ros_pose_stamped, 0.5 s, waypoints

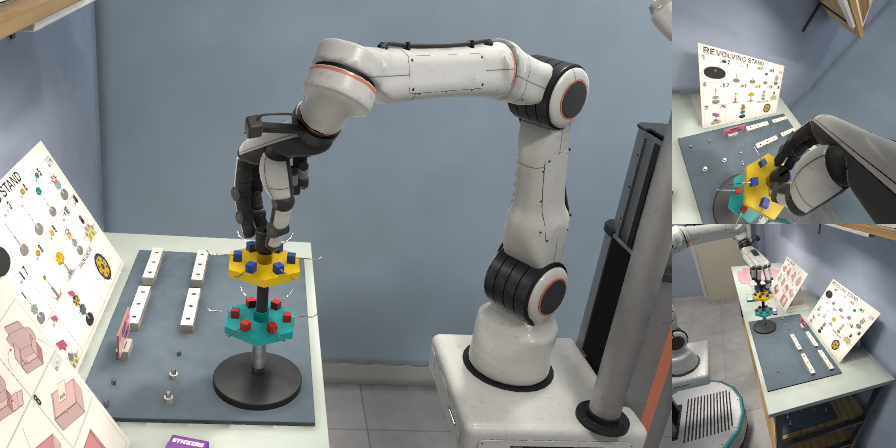R 534 143 282, 0 -1 -100, 49 -87 1, 31, tips 22 41 177, 34 91 178, 9 95 178, -14 61 80, -31 59 72. Base. Camera 543 1111 721, -11 -91 -40, -99 8 9
pose: {position: {x: 0.5338, y: 0.1429, z: 0.2816}, orientation: {x: 0.967, y: 0.253, z: -0.001, w: 0.006}}
gripper: {position: 0.0309}
thumb: {thumb_x: 0.0221, thumb_y: 0.0411, thumb_z: 0.1769}
index: {index_x: 0.0339, index_y: 0.0912, index_z: 0.1781}
middle: {middle_x: 0.0086, middle_y: 0.0954, middle_z: 0.1785}
ring: {ring_x: -0.0139, ring_y: 0.0608, ring_z: 0.0795}
little: {little_x: -0.0312, little_y: 0.0591, little_z: 0.0722}
base: {forward: 0.0000, left: 0.0000, turn_left: 0.000}

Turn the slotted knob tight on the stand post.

pose: {position: {x: 0.5301, y: 0.1427, z: 0.2835}, orientation: {x: 0.809, y: 0.588, z: 0.009, w: 0.000}}
gripper: {position: 0.0379}
thumb: {thumb_x: 0.0211, thumb_y: 0.0371, thumb_z: 0.1769}
index: {index_x: 0.0339, index_y: 0.0969, index_z: 0.1774}
middle: {middle_x: 0.0086, middle_y: 0.0967, middle_z: 0.1778}
ring: {ring_x: -0.0138, ring_y: 0.0554, ring_z: 0.0912}
little: {little_x: -0.0297, little_y: 0.0546, little_z: 0.0821}
base: {forward: 0.0000, left: 0.0001, turn_left: 0.000}
